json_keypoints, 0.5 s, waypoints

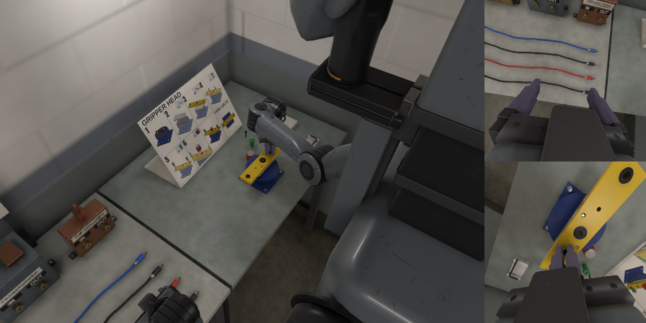R 509 -467 107, 0 0 -100, 72 69 0, 9. L 399 237 255, 57 0 -82, 0 -100 0, 94. Base. Camera 57 343 1116, 38 -53 -76, -81 -58 0
{"right": {"points": [509.1, -467.3, 226.6, 498.9, -477.1, 106.6, 519.7, -457.0, 106.7]}, "left": {"points": [331.1, 236.9, 353.6, 399.1, 180.1, 254.6, 399.1, 294.1, 254.9]}, "base": [0.0, 0.0, 0.000]}

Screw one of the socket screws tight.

{"right": {"points": [509.0, -467.2, 226.6, 493.3, -479.6, 106.6, 525.2, -454.5, 106.7]}, "left": {"points": [331.3, 236.9, 353.9, 399.2, 180.2, 254.8, 399.3, 294.2, 255.2]}, "base": [0.1, 0.0, 0.000]}
